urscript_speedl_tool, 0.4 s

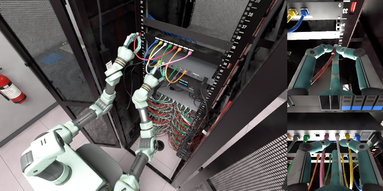R 94 583 711, 56 -32 76, -79 -47 38, 28, tips 0 -23 147, 19 11 147, -18 11 147. L -53 402 750, 49 -46 74, -59 45 67, 8, tips 0 11 145, 13 -7 147, -9 -4 146. Base. Camera 1965, -2 77 64, 100 2 0

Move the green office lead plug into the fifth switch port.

speedl(in_tool([0.057, -0.038, -0.050, -0.21, -0.34, 0.00]), a=5) # right
rq_move(208) # right
set_thumb([0.000, 0.000, 0.000]) # right
set_index([0.000, 0.000, 0.000]) # right
set_middle([0.000, 0.000, -0.003]) # right
speedl(in_tool([0.002, 0.001, 0.002, 0.00, 0.00, 0.00]), a=5) # left
rq_move(236) # left
set_thumb([0.000, 0.000, 0.000]) # left
set_index([0.000, 0.000, 0.000]) # left
set_middle([0.000, 0.000, 0.000]) # left
set_base([0.000, 0.000, 0.000])
